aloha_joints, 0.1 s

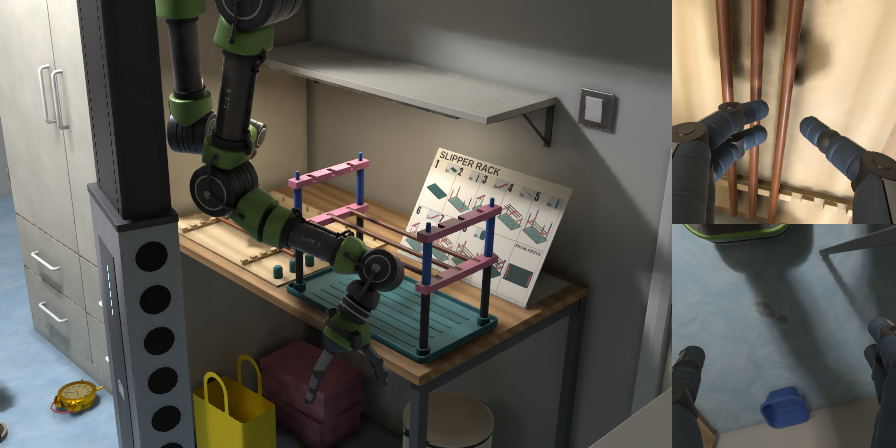R joints 53 -20 97 -31 -102 -52, 152 -407 80, 0 0 -100, 100 0 0, 126, tips 0 -75 146, 12 74 147, -12 74 147. L joints 47 -3 82 -15 -105 -32, 292 467 73, 17 4 -98, -95 -27 -17, 25, tips 0 22 146, 12 -21 147, -12 -21 147. Torso joints 839. Base. Camera -502 -1652 1007, 42 82 -39, 89 -45 0
[0.814, -0.046, 1.436, -0.266, -1.841, -0.556, 0.20, 0.000, 0.022, 0.146, 0.012, -0.021, 0.147, -0.012, -0.021, 0.147, 0.920, -0.345, 1.694, -0.549, -1.783, -0.915, 1.00, 0.000, -0.075, 0.146, 0.012, 0.074, 0.147, -0.012, 0.074, 0.147, 0.839, 0.000, 0.000, 0.000]

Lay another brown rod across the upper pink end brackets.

[0.819, -0.042, 1.432, -0.279, -1.839, -0.573, 0.20, 0.000, 0.021, 0.146, 0.012, -0.020, 0.147, -0.012, -0.020, 0.147, 0.920, -0.345, 1.694, -0.549, -1.783, -0.915, 1.00, 0.000, -0.075, 0.146, 0.012, 0.074, 0.147, -0.012, 0.074, 0.147, 0.839, 0.000, 0.000, 0.000]
